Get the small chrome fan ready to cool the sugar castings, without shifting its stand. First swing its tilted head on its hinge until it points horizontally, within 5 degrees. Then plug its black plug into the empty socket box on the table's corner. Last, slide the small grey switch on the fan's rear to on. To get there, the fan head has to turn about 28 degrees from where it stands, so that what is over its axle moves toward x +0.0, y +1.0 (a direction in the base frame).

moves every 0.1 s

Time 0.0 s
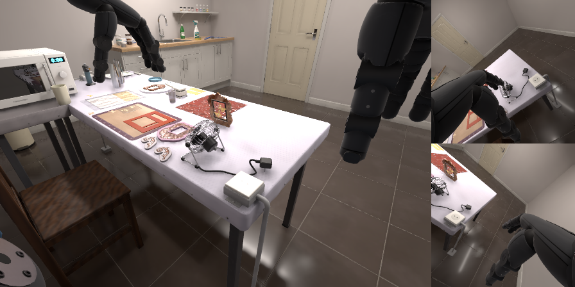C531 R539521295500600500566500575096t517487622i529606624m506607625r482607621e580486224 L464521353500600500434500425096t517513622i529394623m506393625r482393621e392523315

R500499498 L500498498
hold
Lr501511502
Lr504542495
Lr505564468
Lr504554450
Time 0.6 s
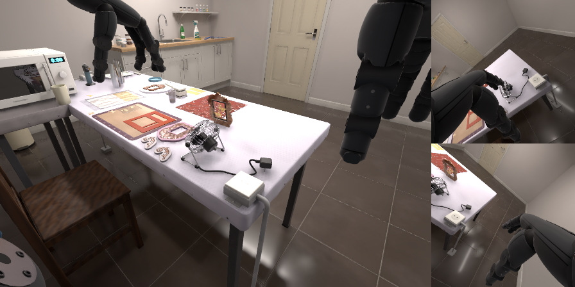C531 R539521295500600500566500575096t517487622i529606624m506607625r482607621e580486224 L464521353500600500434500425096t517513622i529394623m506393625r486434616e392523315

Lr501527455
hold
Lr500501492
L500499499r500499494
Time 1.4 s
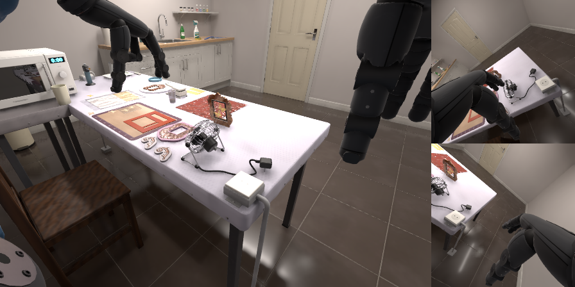C531 R539521295500600500566500575096t517487622i529606624m506607625r482607621e580486224 L467528359506600504449506414094t517509623i529398625m506398625r487460567e393528317

L519535529507469490500
L519536530509468491500m500503500
L519534528510469492500t500497500i500502500m500503500r500500499
L518532526511471494500t499500500i500500501m500501500
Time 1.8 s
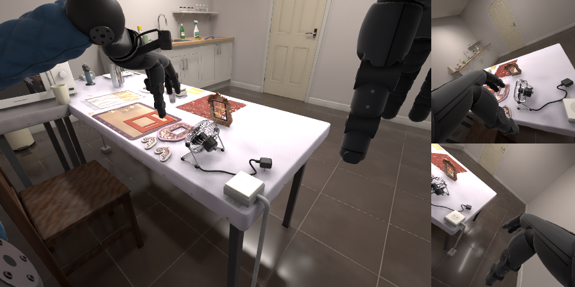C531 R539521295500600500566500575096t517487622i529606624m506607625r482607621e580486224 L476544373514597521495521402085t517504624i528403625m506402625r487460567e395526319

L518531525512473496500t500501500i500500501
L518530523511474497500t500501500i500499500
L519529523511475496500r500500501
L519529526511475496500i500500499
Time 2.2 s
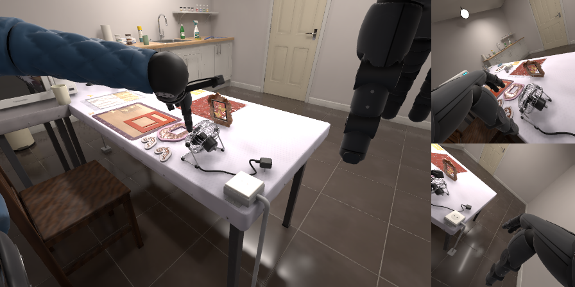C531 R539521295500600500566500575096t517487622i529606624m506607625r482607621e580486224 L484558385506591541535536413085t517504624i528402625m506403625r487460566e414506325

L520530530511475497500
L520529533510478498500e569509529
L518526536508483499500e553528528
L513520532505488499500e534535523
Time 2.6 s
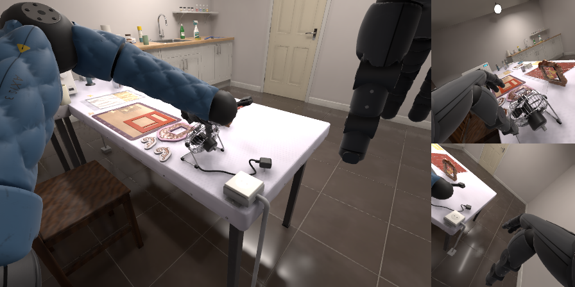C531 R538521295500600500566500575096t517487622i529606624m506607625r482607621e580485224 L492571400493584553561546435085t517504624i528403624m506403625r487460567e442509337

L508513523503493500500e524525514
L504506513502496500500
hold
hold
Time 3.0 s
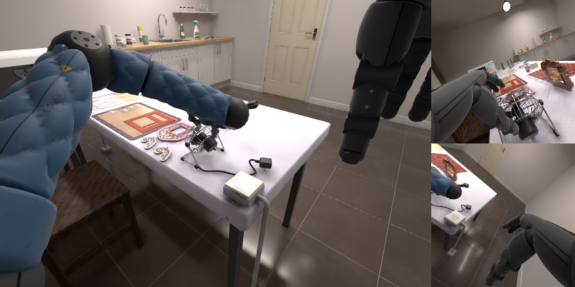C531 R538521295500600500566500575096t517487622i529606624m506607625r482607621e580485224 L494575407489583555566547442085t517504624i528403624m506403625r487460567e449516340

hold
hold
hold
hold
L499496498
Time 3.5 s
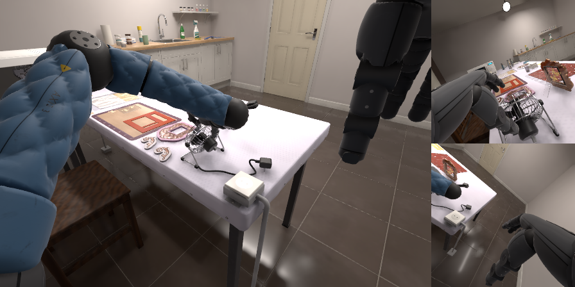C531 R538521295500600500566500575096t517487622i529606624m506607625r482607621e580485224 L494575407489583555566547442085t517504624i528403624m506403625r487460567e449516340

hold
hold
hold
L499505503t500496500i499506500m500505500
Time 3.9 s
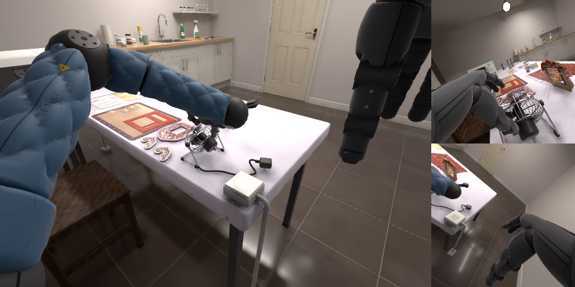C531 R538521295500600500566500575096t517487622i529606624m506607625r482607621e580485224 L494575408489583555566547442085t517504624i528403624m506403625r487460567e449515340

L498512507t500491500i499511500m500510500
L498515510t500489500i499513500m500512500
L498514510501500500500t500490500i499513500m500512500
L498511508t500490500i499506500m500506500
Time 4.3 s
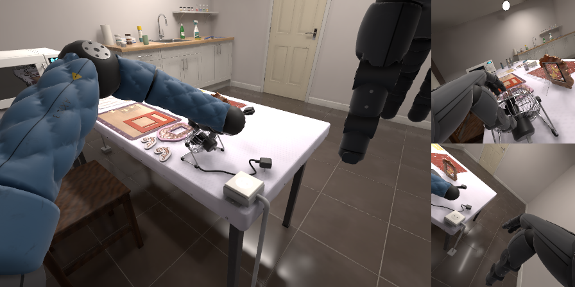C531 R538521295500600500566500575096t517487622i529606624m506607625r482607621e580485224 L493582412489583555566547442063t517495624i527416624m506416625r487460567e451519341

L498508505t500502500i500501500m500505500
L498504503t500493500i500504500m500502499r500500499
L499501501t501485500i499508500m500505499r500500497
Lt501477499i499510500m500507499
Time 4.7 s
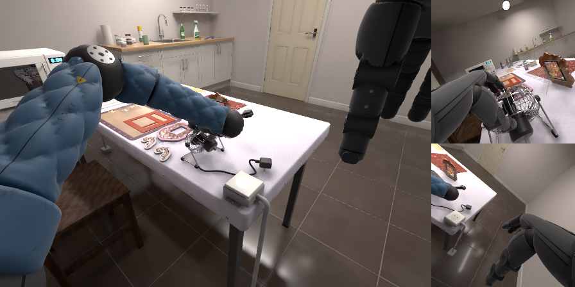C531 R538521295500600500566500575096t517487622i529606624m506607625r482607621e580485224 L493584414489583555566547442062t516495624i527417625m506417624r487460565e451521342

Lr500500497
Lt502477498i499511499m500508499r500500497
Lr500500497
Lr500500497
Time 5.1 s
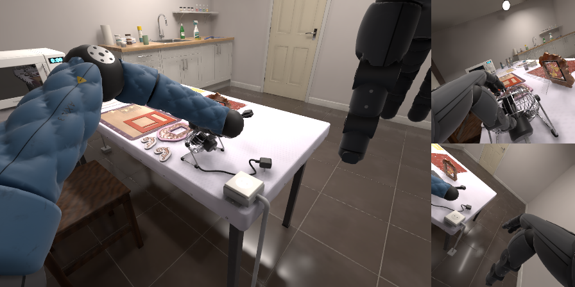C531 R538521295500600500566500575096t517487622i529606624m506607625r482607621e580485224 L493584414489583555566547442061t517494624i527417625m506417624r487460562e451521342

Lt502479499r500500497
hold
L499499499499501499500r500499497
L498499501496501496500
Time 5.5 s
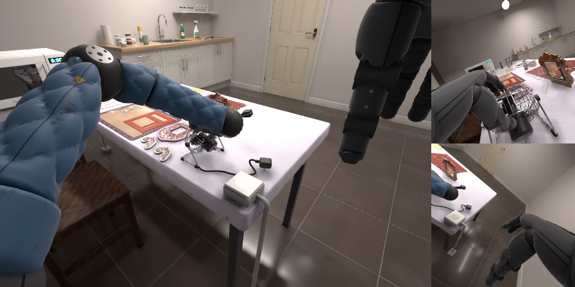C531 R538521295500600500566500575096t517487622i529606624m506607625r482607621e580485224 L493584414491584554566546441061t517494624i527417625m506417624r487459558e451521342

L495498502493500492500
L494498504490500489500r500499499
L493498505489500487500
L492498505488500486500
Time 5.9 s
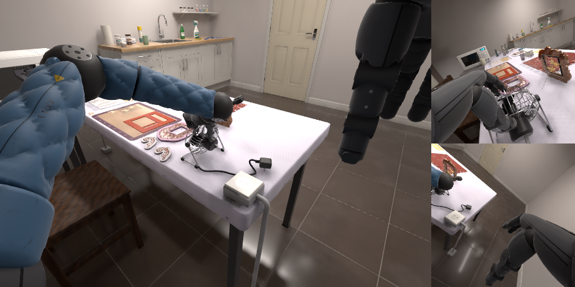C531 R538521295500600500566500575096t517487622i529606624m506607625r482607621e580486224 L491583415505591541573525436061t517495624i527418625m506417624r487458557e443521342

L493498505488500487500
L493498505490500488500
L494499503492500490500
L496499502493500492500
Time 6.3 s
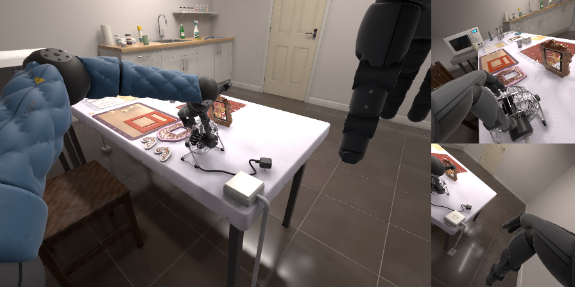C531 R538521295500600500566500575096t517487622i529606624m506607625r482607621e580486224 L489583417520594528575503434061t517495624i527418625m506417624r487458557e436522341

L497499501
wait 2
Lt501483499i499508499m500506499r500499499
L500498499t500494500i500503500m500502500r500499500
Lt500501500i500499500m500499500r500501500
L500495499t500501500i500498500m500498500r500501501
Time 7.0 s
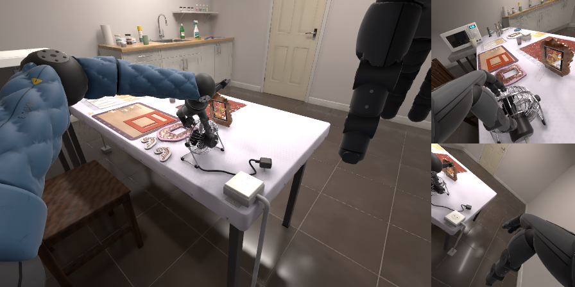C531 R538521295500600500566500575096t517487622i529606624m506607625r482607621e580485224 L489583417522594526575500434064t517497623i527417625m506417624r487458557e435522341

L500483498t500501500i500498500m500497500
L502470497500501500500t500501500i500497500m500497500
L515464493500508501500t500504500i501493500m500493500r500500501
L529467489499516503500i501492500m500492500r500501505
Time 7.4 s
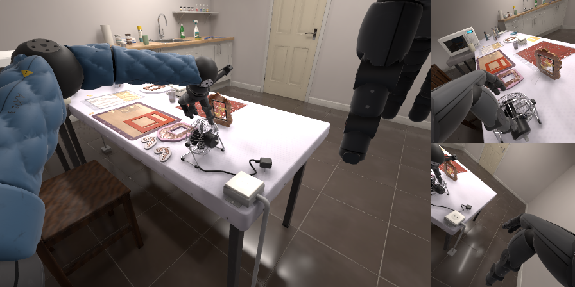C531 R538521295500600500566500575096t517487622i529606624m506607625r482607621e580485224 L493571416523594523569501428072t516500623i527412625m506412624r487458558e435519339

L543481484498523504500t500501500r500502506
L552495481498528505500r500501506
L555504479498529506500r500500505
L555505479498528506500
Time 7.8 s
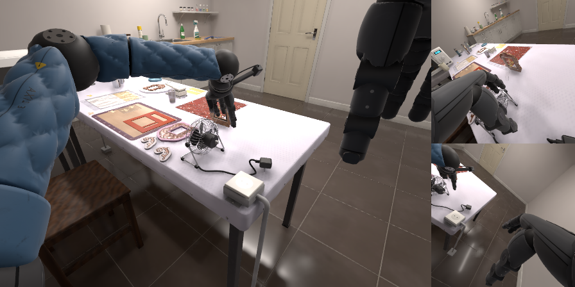C531 R538521295500600500566500575096t517487622i529606624m506607625r482607621e580485224 L515570407522597510534502406076t517500623i528408625m506407624r487460565e443515339

L555506479499528505500r500500502e527505504
L554509479500527504500
L551517481501525504500
L545524483501523504500
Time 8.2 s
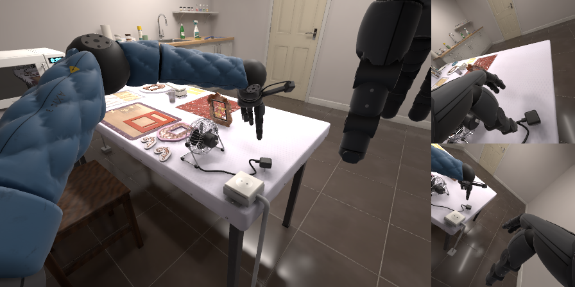C531 R538521295500600500566500575096t517487622i529606624m506607625r482607621e580485224 L538577398517599502494503400076t517500623i528408625m506407624r487460566e455517341

L529533489500516503500
L513538495500508501500
L503532498501504500500
L500521498
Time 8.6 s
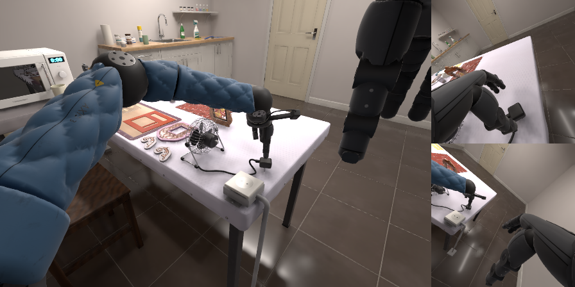C531 R538521295500600500566500575096t517487622i529606624m506607625r482607621e580485224 L544591396514599501481503402076t517500623i528408625m506407624r487460566e461523342

L500510498500501500500
hold
hold
hold
L500506498t500494500i499506500m500506500
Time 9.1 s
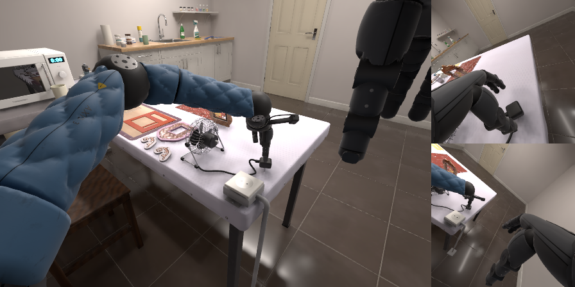C531 R538521295500600500566500575096t517487622i529606624m506607625r482607621e580485224 L544593396514599500481503402076t517500623i528408625m506407624r487460566e462524342

L500514497t500488500i499512500m500511500
L501519497t500487500i499512500m500512500
L502518498t500488500i499512500m500512500
L501515498t500489500i499512500m500512500
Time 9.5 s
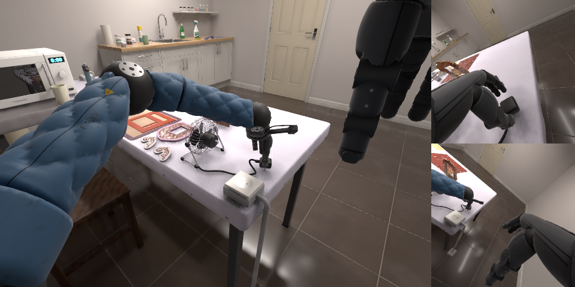C531 R538521295500600500566500575096t517487622i529606624m506607625r482607621e580485224 L545601396514599500481503402051t517487624i527420625m506419624r487460566e463528343

L501509499t500490500i499512500m500512500
L500504499t500491500i499512500m500512500
Lt500502500i500500499m500502500
Lt501488497i500505498m500503498r500500499
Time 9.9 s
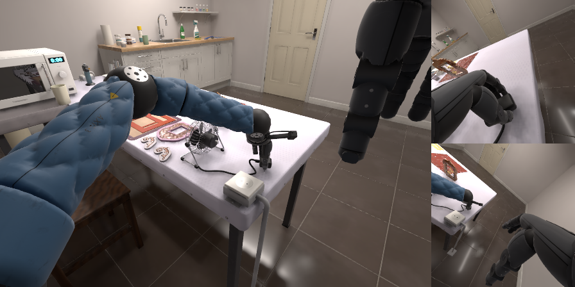C531 R538521295500600500566500575096t517487622i529606624m506607625r482607621e580485224 L545604396514599500481503402033t516481624i526431625m506431625r487460566e464529343

Lt503471491i499512496m500509495r500500497
Lt504461485i499518494m500516493
Lt504464486i498519494r500500497
Lt505462485i498523493m500520492r500500497
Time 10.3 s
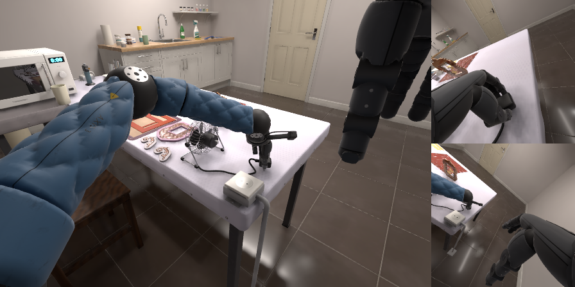C531 R538521295500600500566500575096t517487622i529606624m506607625r482607621e580485224 L545605396514599500481503402030t516476623i526430624m506430624r487460563e464529343

hold
Lr500500497
L500498498m500519493r500500497
hold
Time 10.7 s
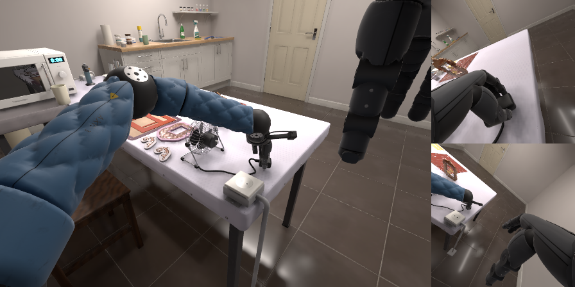C531 R538521295500600500566500575096t517487622i529606624m506607625r482607621e580485224 L545604396514599500481503402030t516477623i525431624m506431624r487460560e464529343

Lr500499498
hold
hold
L500484499r500499499
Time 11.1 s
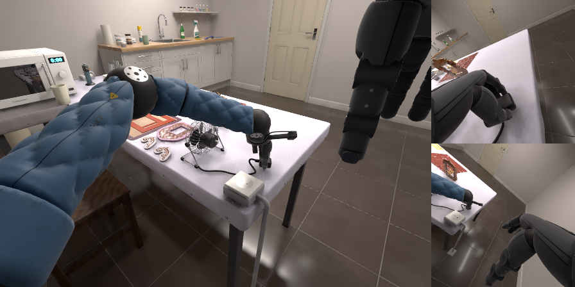C531 R538521295500600500566500575096t517487622i529606624m506607625r482607621e579485224 L545604396514599500481503402030t516477623i525432624m506431624r487459558e464529343

L499469498501502500500
R500498498 L496463494500510500500e482490499
L493467490499520500500
L491477488499527500500
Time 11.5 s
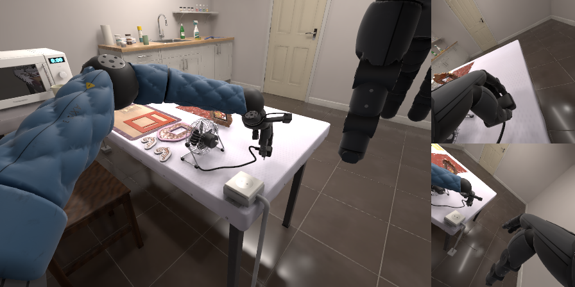C531 R538521295500600500566500575096t517487622i529606624m506607625r482607621e580485224 L543590393514599497461503408030t516477623i525432624m506431624r487458557e456525343

L490487485500531500500
L489492484499532500500
L489492485499532500500
L489492485499533500500
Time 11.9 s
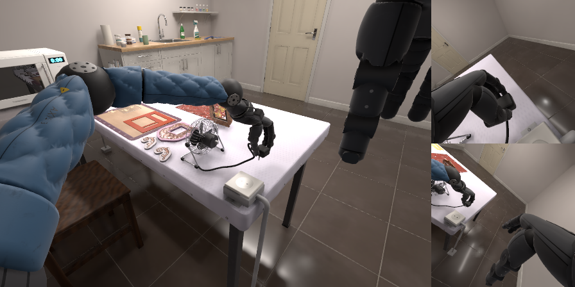C531 R538521295500600500566500575096t517487622i529606624m506607625r482607621e580485224 L538587387511599490422502437029t516477623i525432624m506431624r487458557e445528344

L489493485499533500500e493513502
L489494484499532500500e499506501
L489494483499532500500e504503501
L489495483499533500500e509506502
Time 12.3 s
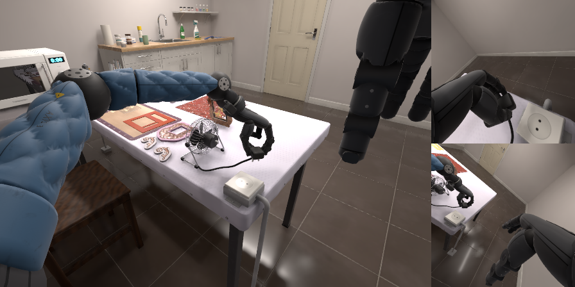C531 R538521295500600500566500575096t517487622i529606624m506607625r482607621e580485224 L533585380505599485402502481029t516477623i525432624m506431624r487458557e442531344

L489497483499533501500t507461484r500499499
L489497483499533501500
L489497483499533501500
L489497483500532501500
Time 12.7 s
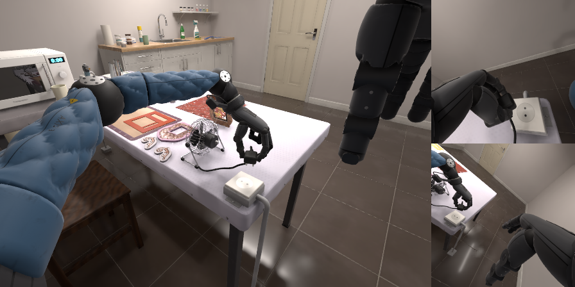C531 R538521295500600500566500575096t517487622i529606624m506607625r482607621e580486224 L528584374496599484405502531029t517477623i525431624m506432624r486457556e447534345

L489499482500531502500
L491508485500527502500
L495517490499522501500
L497518494499513501500
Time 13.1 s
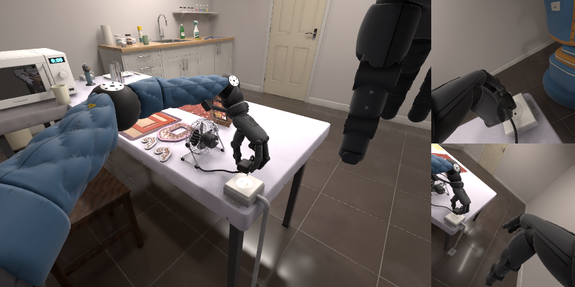C531 R538521295500600500566500575096t517487622i529606624m506607625r482607621e580486224 L525588369490599486421501562029t517477623i525431624m506432624r486457556e455537346

L499514497500506501500
L499507498
hold
hold
hold
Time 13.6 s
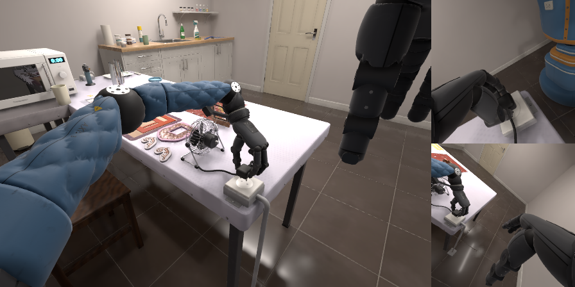C531 R538521295500600500566500575096t517487622i529606624m506607625r482607621e580485224 L524592369489598486425501566029t517477623i525431624m506432624r486457556e456538346

L501501498500501500500
L502503498499502499500
L501503498
L500503498
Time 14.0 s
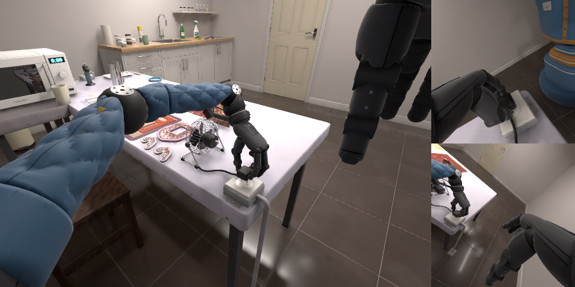C531 R538521295500600500566500575096t517487622i529606624m506607625r482607621e580486224 L525594369489598485426502567029t517477623i525431624m506432624r486457556e458538346

L500503498
L500503498
L500504498
L499504498
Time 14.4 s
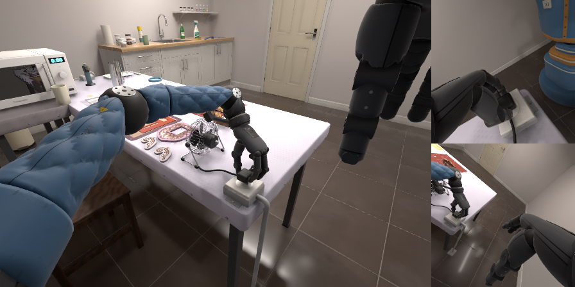C531 R538521295500600500566500575096t517487622i529606624m506607625r482607621e580486224 L525596369489598485426502567029t517477623i526431624m506432624r486457556e458539346

L499503499t504461484
L499504499
L499504499
hold
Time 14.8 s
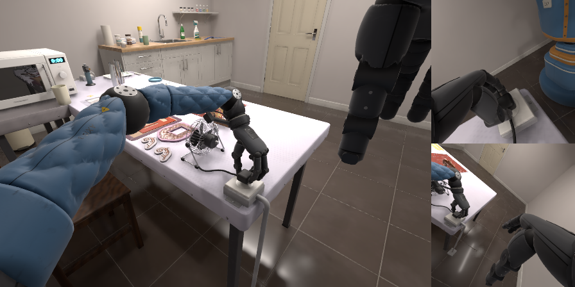C531 R538521295500600500566500575096t517487622i529606624m506607625r482607621e580486224 L525597369490598485426502567029t516477623i525431624m506431624r486457556e459539346

hold
L499507499
L499511499
L499511499
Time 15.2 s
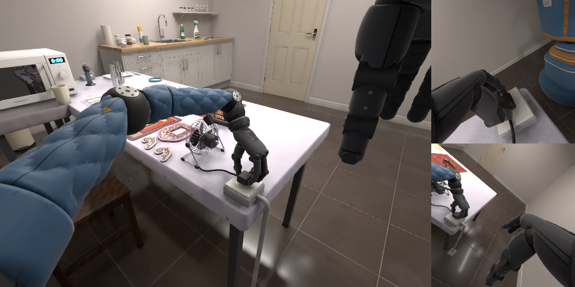C531 R538521295500600500566500575096t517487622i529606624m506607625r482607621e580486225 L525599369490598485426502567029t517477623i526431624m506431624r486457556e459539346

L499512499
L499515499
L499517499
L499517499
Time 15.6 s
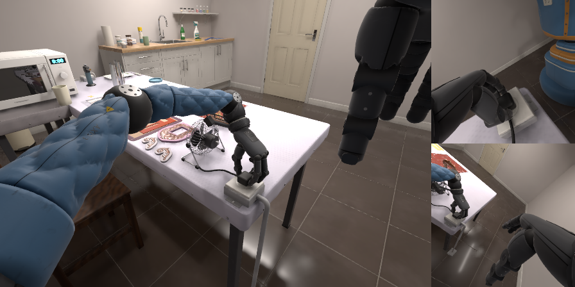C531 R539522296500600500566500575096t517487622i529606624m506607625r482607621e580486225 L526599370490598486426503567029t517477623i525432624m506432624r486457556e461538346

hold
L498512499
L498507499
L499504499
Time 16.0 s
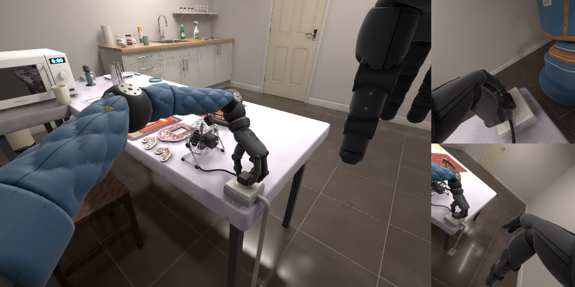C531 R539522296500600500566500575096t517487622i529606624m506607625r482607621e580486225 L525599369489598485426502567029t517477623i525432624m506432624r486457556e460537346

L499500499500500500500
hold
hold
L499506499
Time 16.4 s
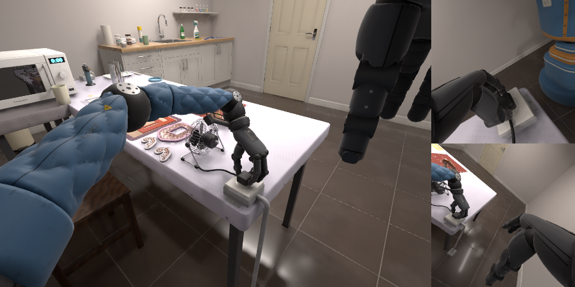C531 R538521295500600500566500575096t517487622i529606624m506607625r482607621e580486224 L525599369490598485426502567029t517477623i525431624m506432624r486457556e460537345

L499511499
L499515499
L499518499
L499518499
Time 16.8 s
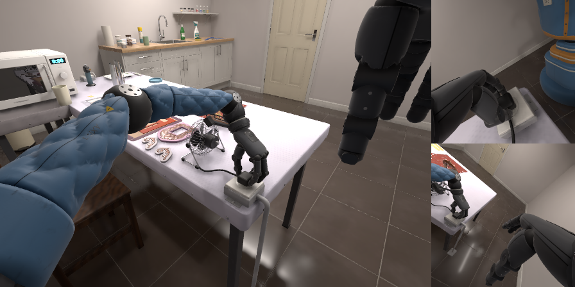C531 R539521296500600500566500575096t517487622i529606624m506607625r482607621e580486225 L526599369491599486426503567029t517477623i525432624m506432624r486457556e461538346

hold
hold
hold
hold
L498517499501500499500
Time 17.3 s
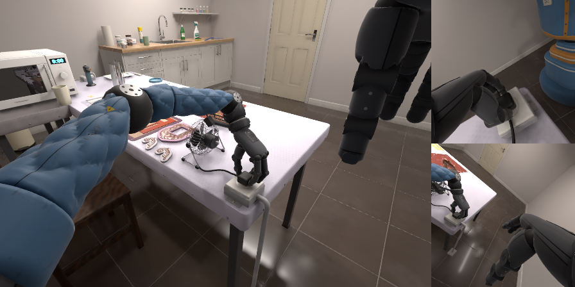C531 R539522296500600500566500575096t517487622i529606624m506607625r482607621e580486225 L526599370490598486426503567029t517478623i525432624m506432623r486457556e461538346

L497517499501500498500
L497517499501500498500
hold
L498517499
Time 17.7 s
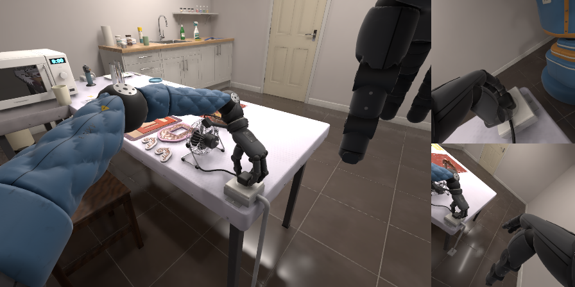C531 R539522296500600500566500575096t517487622i529606624m506607625r482607621e580486225 L526599369494599487426504567029t517478623i525432624m506432623r486457556e458538346

hold
hold
L499517499501500504500
L500517499501500506500
L499517499501500504500
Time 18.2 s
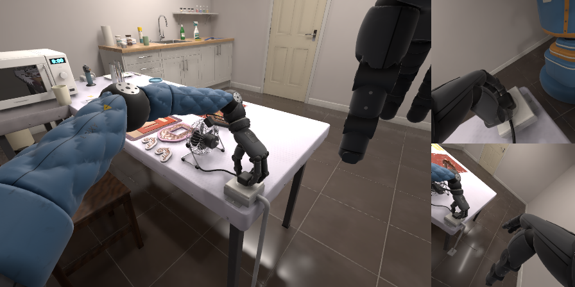C531 R539521296500600500566500575096t517487622i529606624m506607625r482607621e580486225 L526599369490599488426500567029t517478623i525432624m506432623r486457556e460537346

hold
hold
L498517500496500500500e509508500
L497517501493500498500e511511500
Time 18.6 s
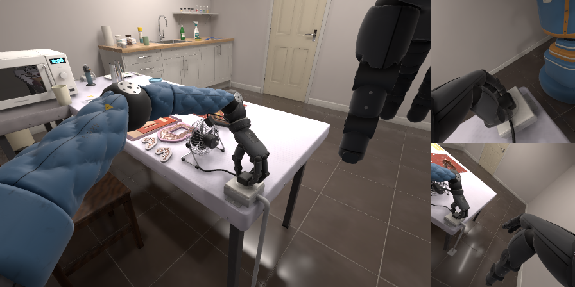C531 R539521296500600500566500575096t517487622i529606624m506607625r482607621e580486225 L526599369490599486426502567029t517478623i525432624m506432623r486457556e461537346

Le508511501
L498517500
hold
hold
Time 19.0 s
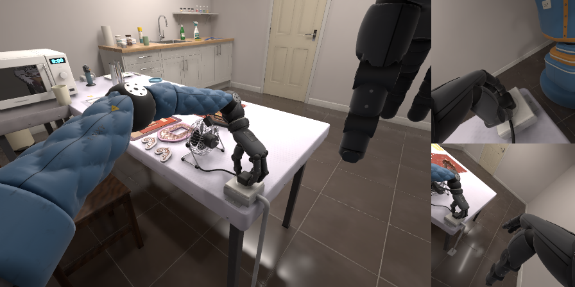C531 R539521296500600500566500575096t517487622i529606624m506607625r482607621e580486225 L526599370491598483426505568029t517477623i525431624m506432623r486457556e463537346

hold
L499517499500500503500
L500517499501500505500
L499517499501499504500
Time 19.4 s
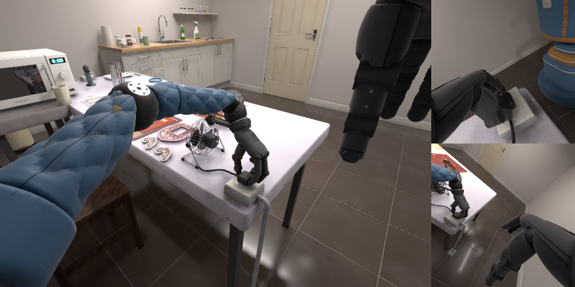C531 R539521296500600500566500575096t517487622i529606624m506607625r482607621e580486225 L526599369488598484426502568029t518478623i525432624m506432623r486457556e464537346

hold
hold
L499512499
L499507499500500502500
L499503499
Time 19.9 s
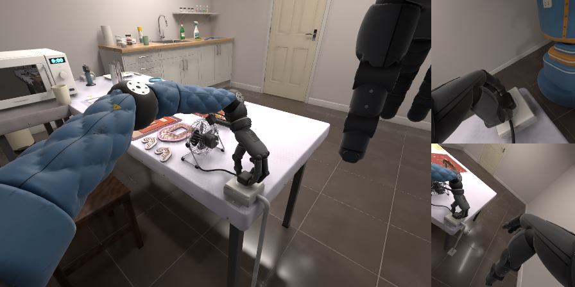C531 R539521296500600500566500575096t517487622i529606624m506607625r482607621e580486225 L526599369487598484426501568029t517478623i525432624m506432623r486457556e464536345

L499499499
hold
hold
L498496499501500498500
